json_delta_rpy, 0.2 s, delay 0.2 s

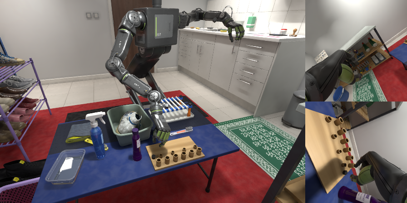R 531 -402 93, 5 -47 -88, 99 11 0, 15, tips 15 26 125, 15 68 126, 6 43 74, -10 40 66, -21 39 60. L 394 411 501, 36 -14 -92, -85 35 -39, 30, tips 15 -24 124, 21 -69 126, 4 -70 125, -13 -71 121, -27 -72 110. Base. Camera 980 -777 631, -70 54 -47, 61 79 0

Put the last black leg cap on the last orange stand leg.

{"right": {"position": {"x": -0.1, "y": 0.0, "z": -0.3}}, "left": {"position": {"x": -0.4, "y": -0.1, "z": 0.2}}}
